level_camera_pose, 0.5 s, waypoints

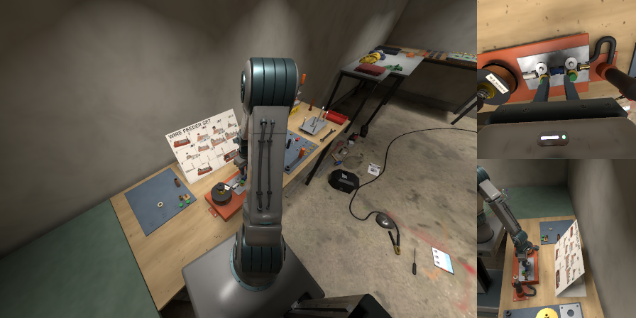R 34 642 512, 0 100 0, 78 0 62, 28. Base. Camera 766, 0 73 68, 100 0 0
R509661378500600500578500562028 B500500500

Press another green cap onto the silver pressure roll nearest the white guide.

R465658360500600500599500510031
